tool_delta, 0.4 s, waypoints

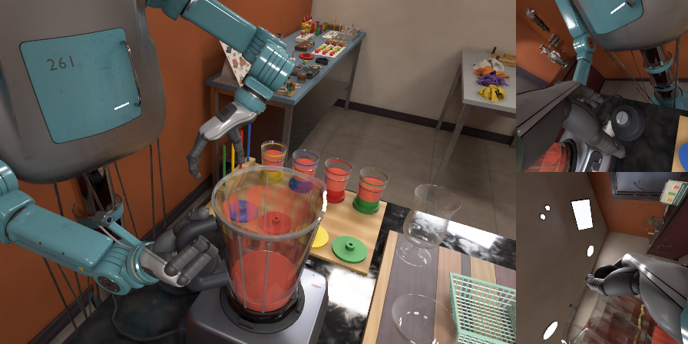R -37 322 352, 73 -61 30, 29 -12 -95, 0, tips 44 53 117, 21 40 66, 6 40 64. L -61 405 623, 0 100 0, 86 0 51, 91, tips 15 6 125, 21 -100 126, 4 -99 125. Base. Camera 651, 3 56 83, 100 -5 0

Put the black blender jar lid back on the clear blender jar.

R500500499500501500500t481516493i500503497m500502497 L482414636500500512499t500500500i500500500m500500500
